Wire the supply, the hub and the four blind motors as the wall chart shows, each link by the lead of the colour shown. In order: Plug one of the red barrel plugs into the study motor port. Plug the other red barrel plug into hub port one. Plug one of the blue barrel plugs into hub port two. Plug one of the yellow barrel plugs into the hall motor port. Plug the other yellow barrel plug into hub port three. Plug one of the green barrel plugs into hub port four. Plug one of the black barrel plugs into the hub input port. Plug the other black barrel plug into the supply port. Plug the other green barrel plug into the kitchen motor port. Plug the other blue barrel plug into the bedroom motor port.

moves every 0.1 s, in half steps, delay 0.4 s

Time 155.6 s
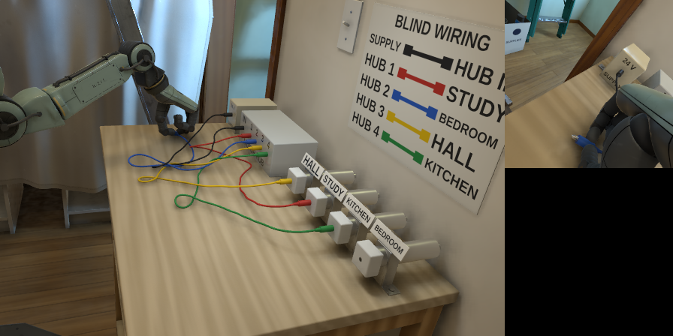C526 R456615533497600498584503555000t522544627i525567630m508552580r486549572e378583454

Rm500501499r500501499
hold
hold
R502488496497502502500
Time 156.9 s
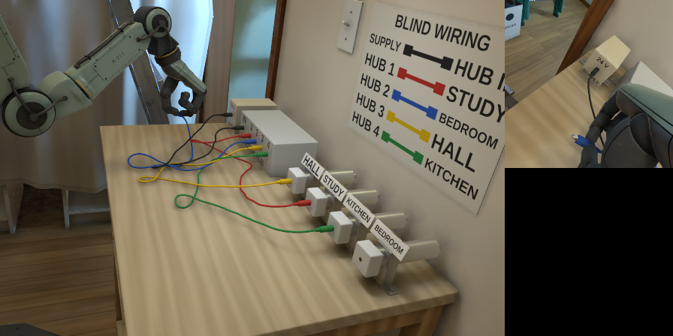C526 R460598524482598493589519542000t522544627i525567630m508554576r486551568e389579462

R546488399502542499500
R546492402500538497500
R546498405500536497500
R545502410500536497500t503518491i504481486
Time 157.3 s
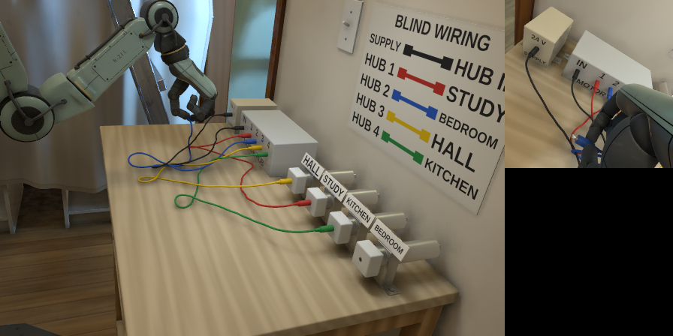C526 R469593502479598502597520513000t522544627i525567630m508554576r486551568e391580457

R545502413498534497500
R545502413498532497500
R545504413499534496500
R545504413499534496500
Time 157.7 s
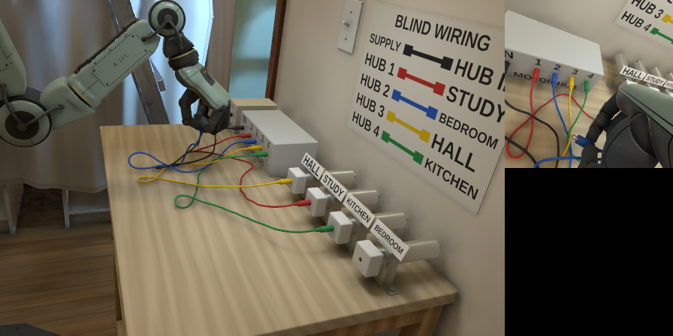C526 R479591481482598510597520484000t522544627i525567630m508554576r486551568e394580452

R545504413499532496500
R545502413499532496500
R543502414498534497500
R544502416498534497500
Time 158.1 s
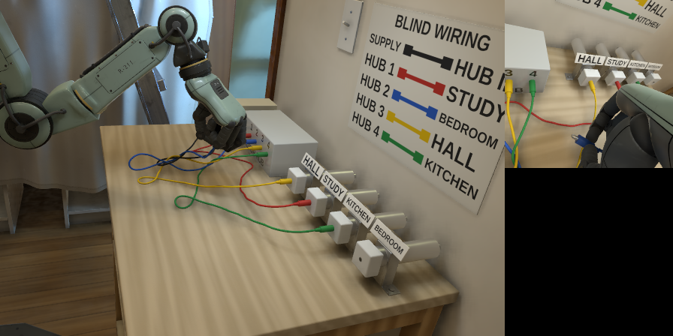C526 R489592462487598514590518459000t522544627i525567630m508554576r486551568e398579448

R542504420498532497500
R539502425499528496500
R529500443499522496500
R518500464499514498500
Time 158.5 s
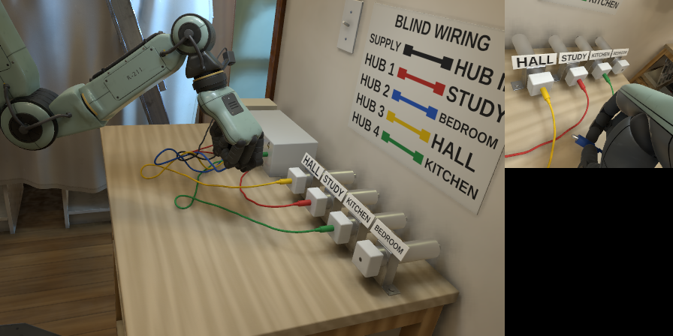C526 R500593443493598517577517438000t522544627i525567630m508554576r486551568e404577444

R508500484
hold
hold
hold
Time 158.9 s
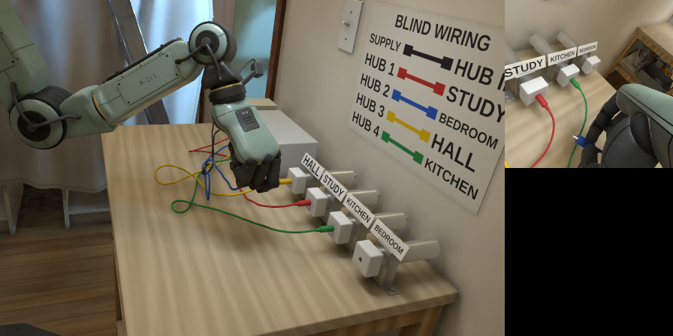C526 R508593427498598519562516423000t522544627i525567630m508554576r486551568e411574440

R509502488499504498500
R520504470498510497500
R534506446498516497500
R547508426495522496500t503517492
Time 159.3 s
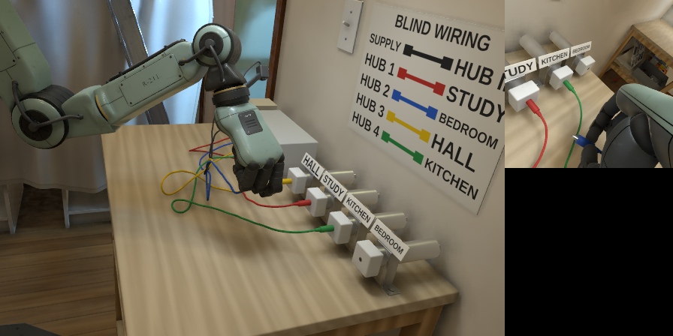C526 R509594425499598518561515422000t522544627i525567630m508554576r486551568e412573439

R556510412494526495500
R560512407494528495500
R560512407494528495500
R556510415492526496500
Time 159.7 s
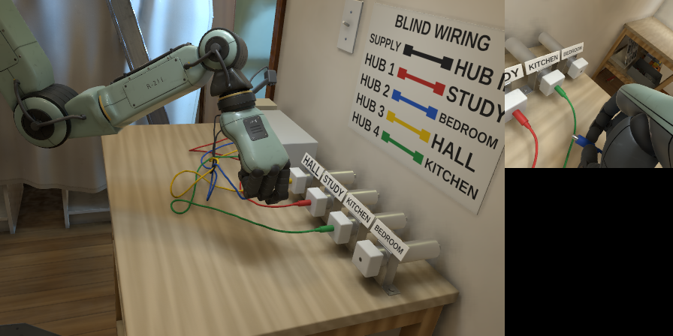C526 R513595418502599517555513418000t522544627i525567630m508554576r486551568e415572437

R534506449495516496500
R511500484i504480485
R500498500
hold
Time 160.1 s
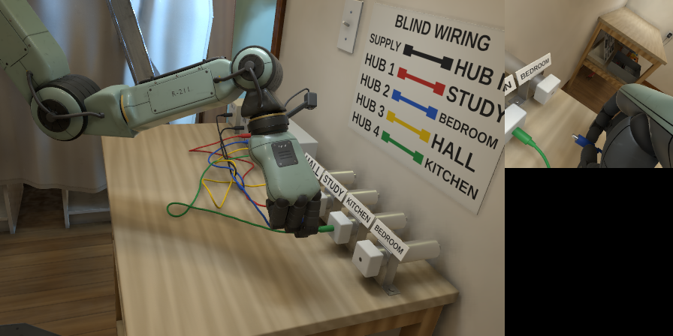C526 R527597398507599512537509408000t523544627i525567630m508554576r486551568e426564431

hold
hold
hold
R500500500
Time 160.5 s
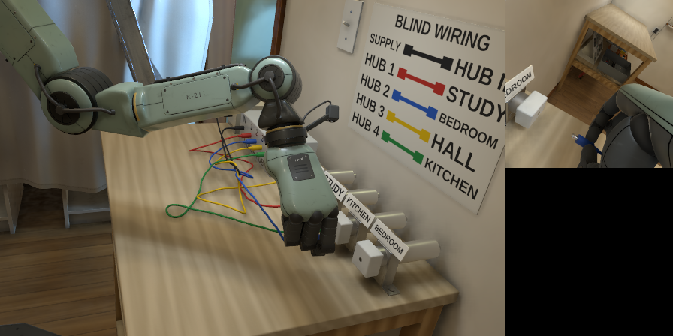C526 R531598391509599510531507405000t523544628i525567630m508554576r486551568e430560429

hold
hold
hold
Re503506500
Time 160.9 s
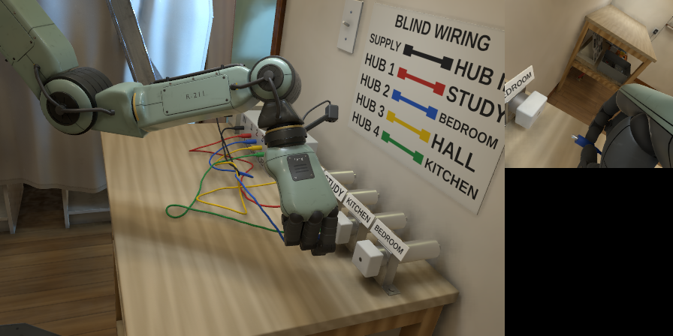C526 R531598391509599510531506405000t523544628i525567630m508554576r486551568e430560429

R500498500e504512499
Re507518500
Re507520500
Re509524498
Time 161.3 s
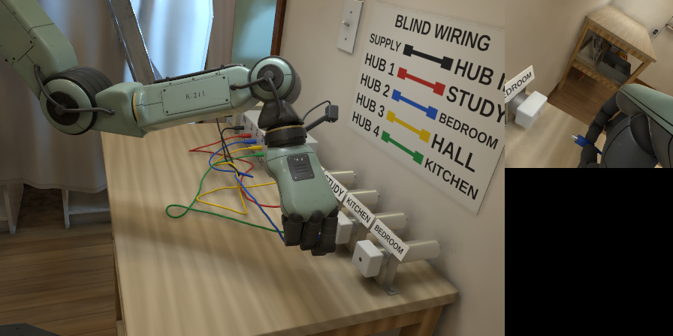C526 R531598391509599509531506405000t523544628i525567630m508554576r486551568e430560429

Re512528499
Re512530499
Re512528499
Re512524499
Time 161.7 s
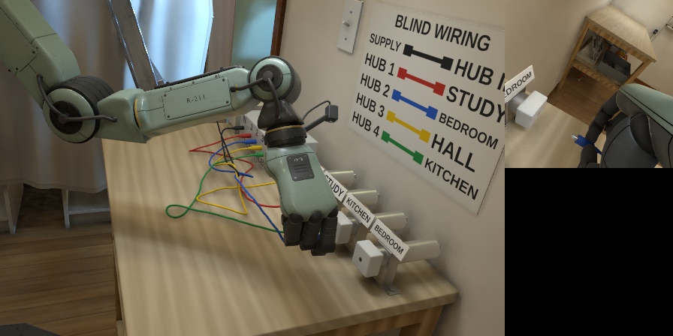C526 R531598391509599509531506405000t523544628i525567630m508554576r486551568e431564429

R500500500e512522499
Re509518498
Re507512500
R500502500
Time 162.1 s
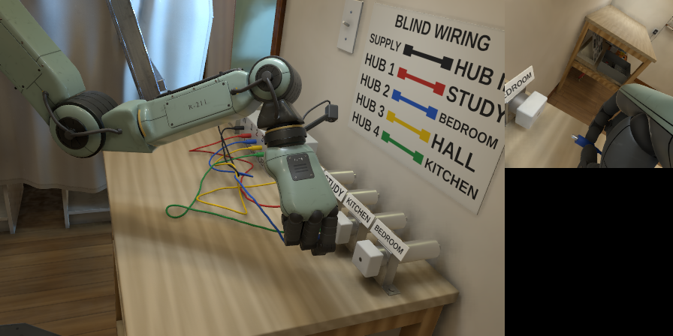C526 R531598391509599509531506405000t523544628i525567630m508554576r486551568e433571429

hold
R500500500
hold
Rt502517493i504480484
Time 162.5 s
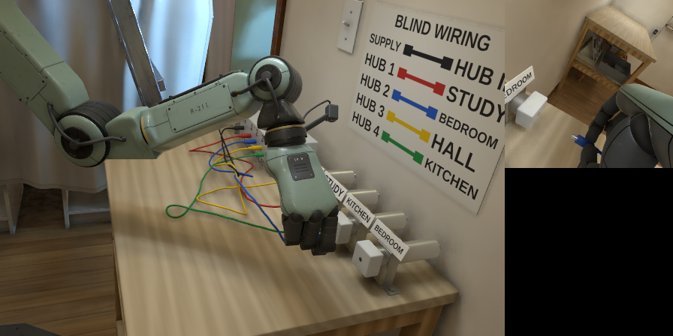C526 R531598391509599509531506405000t523544628i525567630m508554576r486551568e435575428

hold
R508504494498502501500
R528516481496506505500
R546526478494508509500
R550532492496506511500
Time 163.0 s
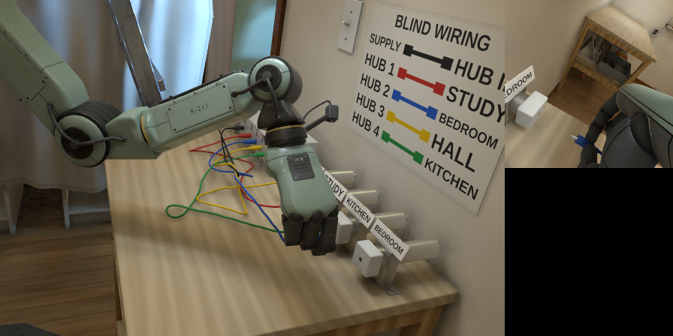C526 R531598391509599509531506405000t523544628i525567630m508554576r486551568e435575428

R542530506496502511500
R527520509496500508500
R515510506498498504500
R507504502498498501500
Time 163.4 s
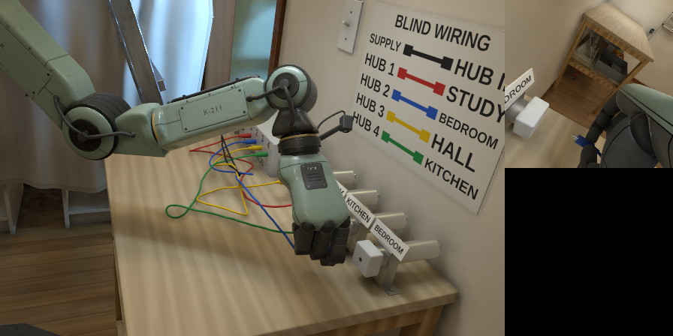C526 R537602388505600507527505404000t523544628i525567630m508554576r486551568e441569427

hold
hold
hold
hold
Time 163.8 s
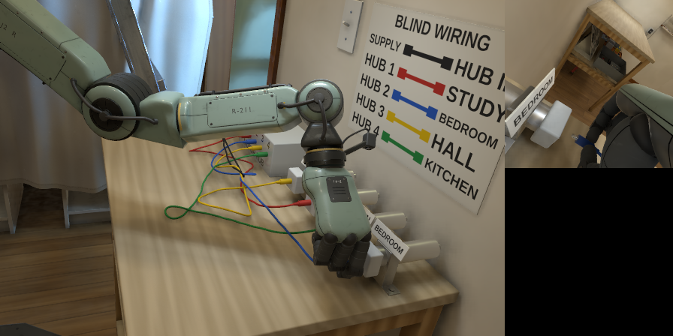C526 R543606390498600505526505404000t523544628i525567630m508554576r486551568e448560428

hold
hold
R498500501
hold
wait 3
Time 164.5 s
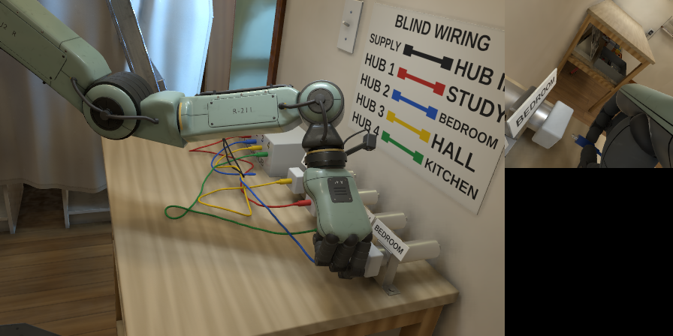C526 R543607389498600504526505404000t523544628i525567630m508554576r486551568e448560429

hold
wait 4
R507498500502496499500
R514498502502490496500
R515498503502490496500
